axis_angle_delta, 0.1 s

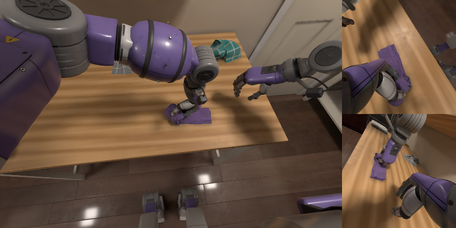R 412 -301 877, -1 0 -100, 53 84 0, 29, tips 15 25 124, 21 69 125, 4 69 125, -12 70 121. L 380 -51 834, -9 69 -72, -10 71 70, 14, tips 15 -30 125, 21 -59 126, 4 -59 126, -13 -55 123. Base. Head -6 63. Camera 146 -6 1301, 45 -4 -89, -10 -100 0

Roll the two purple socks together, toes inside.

right gripper: 2.9; thumb: 0.0 0.0 0.0; middle: 0.0 0.1 0.0
left position: 0.1 -0.3 0.1; rotation: -0.99 -0.13 0.00 5.5; gripper: 4.3; thumb: 0.0 1.4 0.0; index: 0.0 -1.8 -0.1; middle: 0.0 -1.6 -0.1; ring: 0.1 -2.2 -0.1
base: 0.0 0.0 0.0
head: 0.0 -0.1
